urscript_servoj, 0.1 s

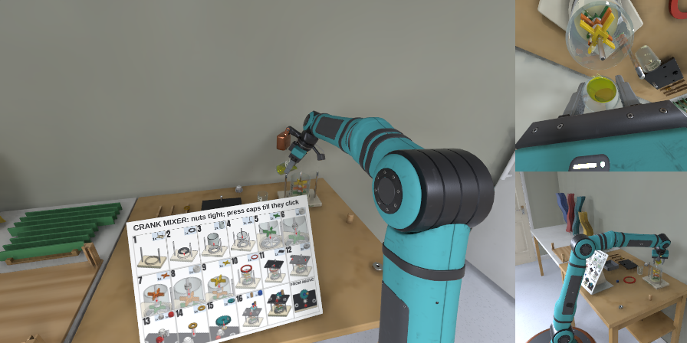R joints -7 13 88 23 67 -65, 826 177 942, 17 39 -91, -91 42 0, 51. Base. Camera -66 252 1393, 88 6 -47, 7 -100 -1
servoj([-0.1247, 0.2325, 1.5295, 0.4028, 1.1672, -1.1352])
rq_move(136)
set_base([0.000, 0.000, 0.0000])

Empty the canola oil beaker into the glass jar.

servoj([-0.0895, 0.2108, 1.5865, 0.5697, 1.0974, -1.2524])
rq_move(159)
set_base([0.000, 0.000, -0.0002])
